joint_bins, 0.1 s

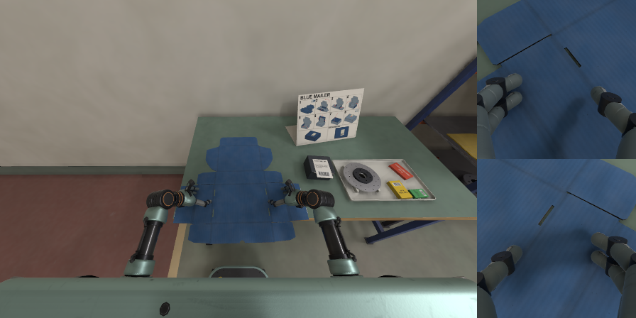R joints -10 10 104 36 -66 51, 464 -191 828, 44 41 -80, 61 -79 -7, 80, tips 0 -49 145, 12 48 147, -12 49 146. L joints -10 7 105 33 -67 52, 464 177 828, 44 -41 -80, -61 -79 7, 80, tips 0 49 145, 12 -47 147, -12 -49 146. Torso joints 789. Base. Head 0 52. Camera 125 0 1545, 62 0 -78, 0 -100 0

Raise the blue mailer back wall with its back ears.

126 128 130 128 128 128 163 128 128 128 128 128 128 128 128 128 126 129 129 128 129 128 164 128 128 128 128 128 128 128 128 128 128 128 128 128 128 128
